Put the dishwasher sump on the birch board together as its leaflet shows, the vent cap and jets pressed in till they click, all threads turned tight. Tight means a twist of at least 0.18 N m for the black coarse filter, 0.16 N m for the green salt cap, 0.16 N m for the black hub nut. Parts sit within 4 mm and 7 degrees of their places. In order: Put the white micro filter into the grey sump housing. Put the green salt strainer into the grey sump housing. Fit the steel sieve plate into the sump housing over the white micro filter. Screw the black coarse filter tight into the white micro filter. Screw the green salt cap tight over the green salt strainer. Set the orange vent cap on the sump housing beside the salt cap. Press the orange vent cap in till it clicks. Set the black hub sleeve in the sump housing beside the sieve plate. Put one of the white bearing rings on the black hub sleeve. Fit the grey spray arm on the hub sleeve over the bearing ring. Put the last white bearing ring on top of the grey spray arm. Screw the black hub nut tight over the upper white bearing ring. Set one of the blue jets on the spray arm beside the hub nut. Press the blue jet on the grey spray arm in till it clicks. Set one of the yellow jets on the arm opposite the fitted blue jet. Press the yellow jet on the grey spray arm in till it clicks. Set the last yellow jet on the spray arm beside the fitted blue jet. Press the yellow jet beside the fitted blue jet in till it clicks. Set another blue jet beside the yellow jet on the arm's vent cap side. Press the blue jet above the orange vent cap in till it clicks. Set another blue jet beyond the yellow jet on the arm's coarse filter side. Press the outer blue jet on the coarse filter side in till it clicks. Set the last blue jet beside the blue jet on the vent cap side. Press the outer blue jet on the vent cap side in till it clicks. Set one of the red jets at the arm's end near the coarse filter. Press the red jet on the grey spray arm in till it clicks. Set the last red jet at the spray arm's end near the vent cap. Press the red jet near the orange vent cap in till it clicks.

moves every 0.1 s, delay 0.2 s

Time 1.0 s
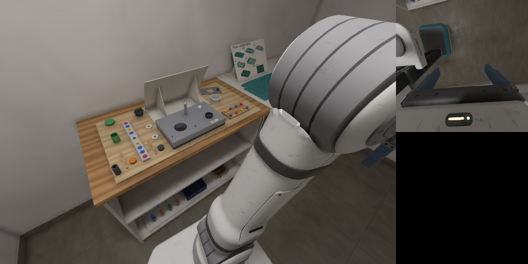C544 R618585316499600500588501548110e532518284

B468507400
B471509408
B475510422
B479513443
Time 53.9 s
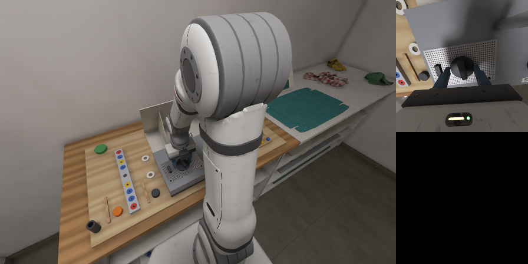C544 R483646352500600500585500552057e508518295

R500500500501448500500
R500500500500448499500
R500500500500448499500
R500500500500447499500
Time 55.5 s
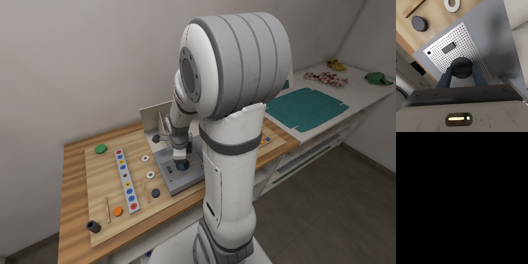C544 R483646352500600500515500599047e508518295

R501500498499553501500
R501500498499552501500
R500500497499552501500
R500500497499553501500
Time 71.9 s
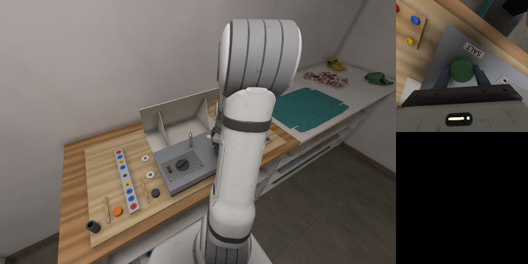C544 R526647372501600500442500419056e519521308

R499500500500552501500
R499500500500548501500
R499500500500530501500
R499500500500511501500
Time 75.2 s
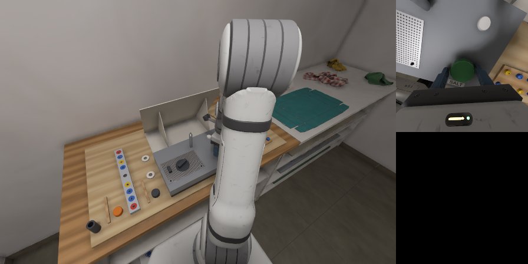C544 R526647372500600500547500588065e519521309

R500500499500540500500
R500500499500549501500
R500500498500551501500
R500500498500552501500
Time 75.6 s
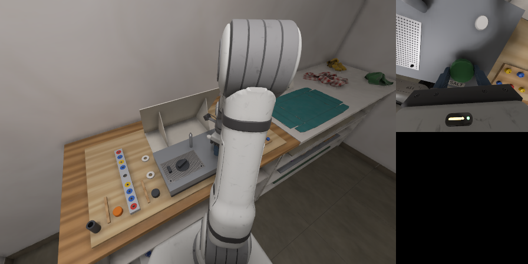C544 R526647372500600500568500573056e519521309

R499500498499552501500
R499500498499551501500
R499500498500551501500
R499500498500551501500
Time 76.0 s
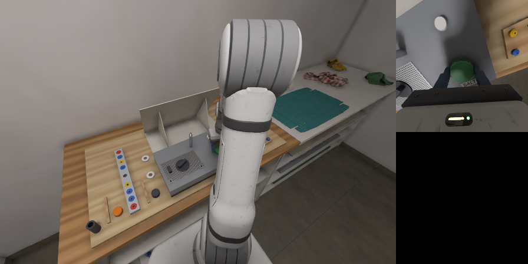C544 R526647372500600500600500498056e519521308

R499500498500552502500
R499500498500552502500
R499500498500551502500
R499500499501551502500
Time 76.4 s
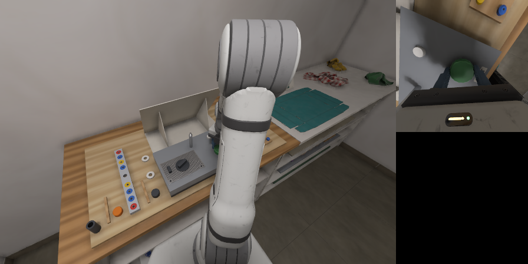C544 R526648372501600500571499430056e519521309

R498500499501551501500
R499500499501551501500
R499500499501552501500
R499500499501552501500
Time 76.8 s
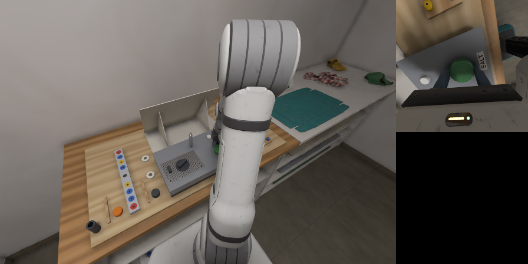C544 R526648372501600499505499400056e519521309

R499500499501551501500
R499500499501551500500
R499500499501552500500
R499500499501552500500
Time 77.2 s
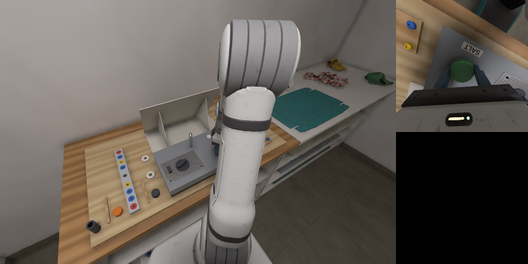C544 R526648372500600499435500424056e519521309

R499499499501548500500
R499499499500530500500
R499499499500512500500
hold
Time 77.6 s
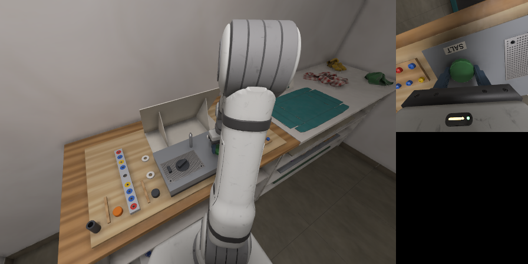C544 R526648372500600500402500478056e519521309

hold
R499499499500501500510
R499499499500498500509
R499499499500480500500
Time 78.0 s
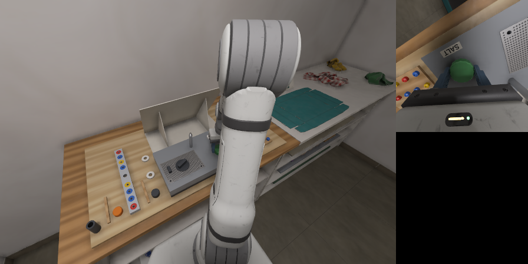C544 R526648372500600500401500488056e519521309

R500499500500461500500
R500500501500452499500
R500500500500450499500
R500500500500449500500
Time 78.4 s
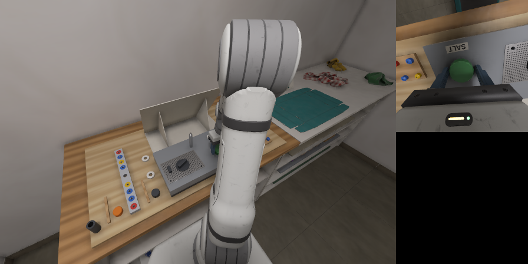C544 R526648372500600500417500444065e519521309

R500500500500449500500
R500500500500450500500
R500500500500450499500
R500500500500449499500
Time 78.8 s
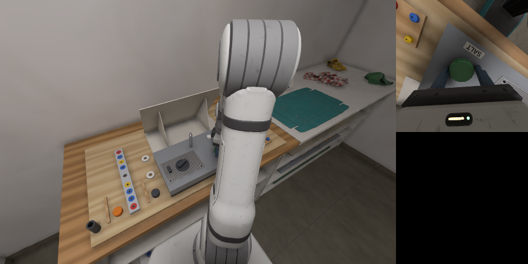C544 R525648372500600500478500402065e519521309

R500500500500449500500
R500500500500450500500
R500500500500450499500
R500500500500450499500
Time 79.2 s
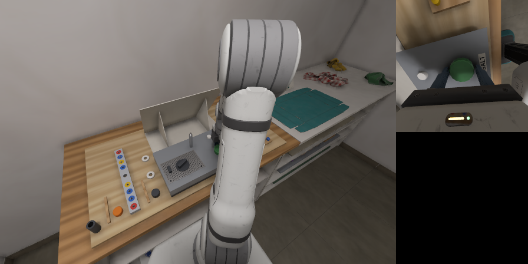C544 R526648372500600500543500410065e519521309

R500499500500450499500
R500499500500449500500
R500500500499449500500
R500500500500450499500
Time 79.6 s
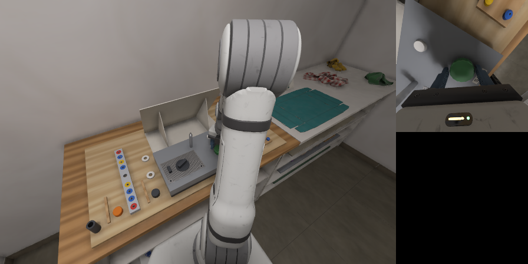C544 R526648372500600500593500463065e519521309

R500500500500450499500
R500500499500449499500
R500500500500449500500
R500500500500450500500
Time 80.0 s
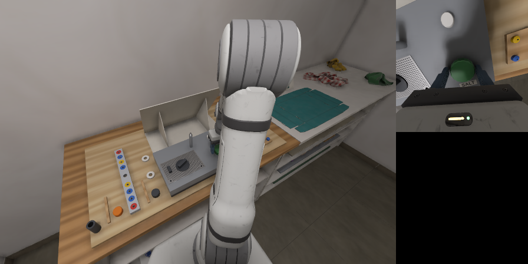C544 R526648372500600500593500537065e519521309

R500500500500454499486
R500500500500471499500
R500499500500493500500
R501499500500520500500
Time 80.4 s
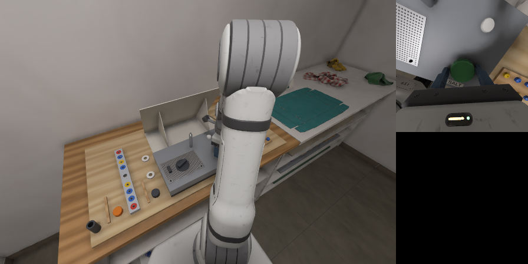C544 R525648372500600500546500589064e519521309

R500500498500541501500
R500500498500550501500
R500500498499552501500
R500500498499552501500
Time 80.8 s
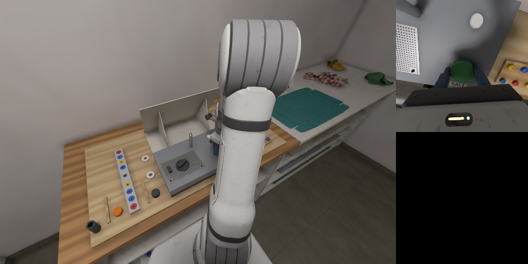C544 R526648372500600500581500558055e519521309

R500500498500552501500
R499500498500552501500
R499500498500552501500
R499500498500552502500
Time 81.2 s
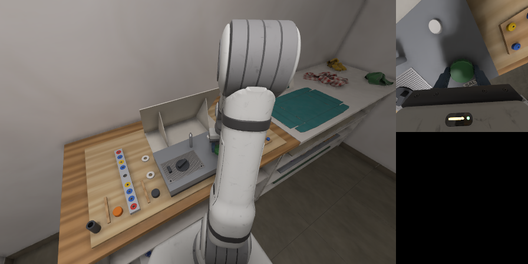C544 R526648372501600501600499496055e519521309

R499500498500552502500
R499500498500552502500
R498500498501551502500
R498500498501551502500
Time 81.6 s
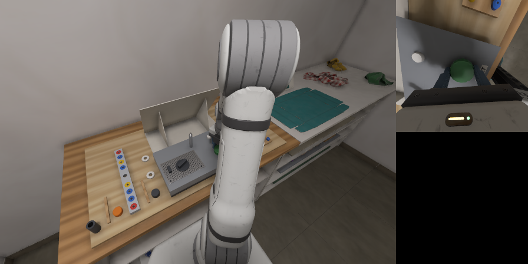C544 R526648372501600500570499428055e519521309

R498500499501552502500
R498500499501552501500
R498500499501552501500
R498500499501552501500
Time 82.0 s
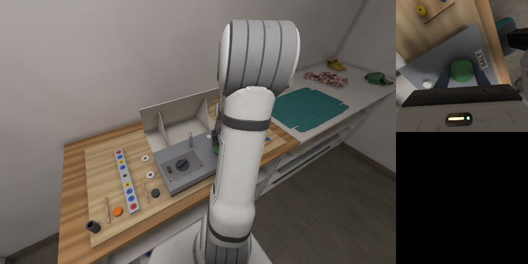C544 R526648372500600500502500400055e519521309

R498500499501553501500
R498500499501553501500
R500500499500551500500
R500500498500533500500
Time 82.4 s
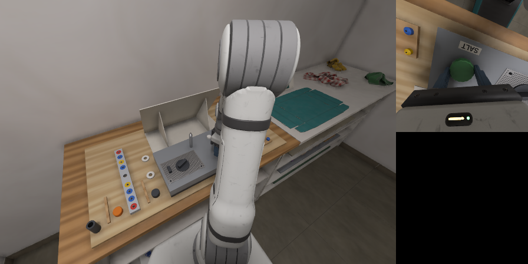C544 R526648372500600500427500432057e519521309

hold
R500500498500505500500
hold
hold
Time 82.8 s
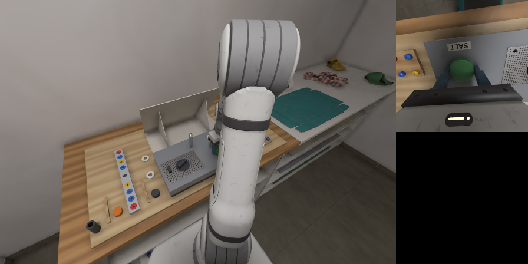C544 R526648372500600500411500454056e519521309

R500500498500501500511
hold
hold
hold
R500499500500501500500
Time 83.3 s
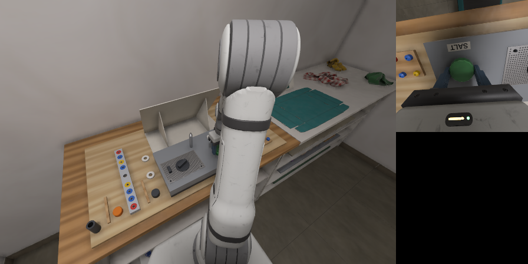C544 R526648372500600500411500455061e519521309

hold
hold
hold
R500488500
R498477499500499500483
